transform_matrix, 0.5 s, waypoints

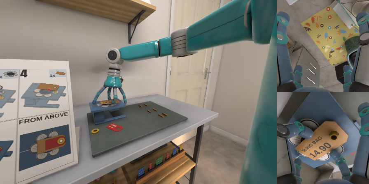R 554 -296 903, 4 16 -99, -96 26 0, 44, tips 0 -30 112, 75 0 122, 0 27 112, -76 0 121. L 335 278 1127, 0 -1 -100, 0 -100 1, 126, tips 0 73 123, 73 0 123, 0 -73 123, -73 0 123. Base. Head -46 13. Camera 142 -67 1057, 68 -70 -22, -71 -70 0
right matrix: -0.262 -0.964 0.040 0.554 -0.952 0.265 0.155 -0.296 -0.160 0.002 -0.987 0.903; gripper: 0.044; thumb: 0.000 -0.030 0.112; index: 0.075 0.000 0.122; middle: 0.000 0.027 0.112; ring: -0.076 0.000 0.121
left matrix: 1.000 0.001 -0.001 0.335 0.001 -1.000 -0.007 0.278 -0.001 0.007 -1.000 1.127; gripper: 0.126; thumb: 0.000 0.073 0.123; index: 0.073 0.000 0.123; middle: 0.000 -0.073 0.123; ring: -0.073 0.000 0.123
base: 0.000 0.000 0.000
head: -0.796 0.225

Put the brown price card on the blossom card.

right matrix: -0.262 -0.964 0.041 0.554 -0.952 0.265 0.156 -0.296 -0.161 0.002 -0.987 0.902; gripper: 0.040; thumb: 0.000 -0.029 0.113; middle: 0.000 0.028 0.112; ring: -0.075 0.000 0.121
left matrix: 1.000 0.000 -0.001 0.335 0.000 -1.000 -0.007 0.278 -0.001 0.007 -1.000 1.127
